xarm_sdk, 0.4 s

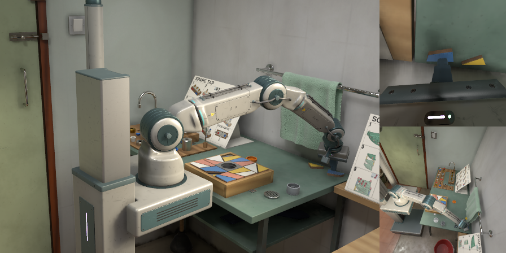R 819 -173 38, 50 16 -85, -32 95 -1, 0. Base. Camera -771 -1030 717, 65 70 -29, 74 -67 3
arm.set_servo_cartesian([819.4, -172.7, 38.2, -179.5, 31.5, -161.3])
arm.set_gripper_position(0)
base.move(0.0, 0.0, 0.0)

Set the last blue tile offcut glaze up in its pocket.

arm.set_servo_cartesian([823.5, -171.4, 34.4, -179.5, 31.6, -161.3])
base.move(0.1, 0.0, 0.0)
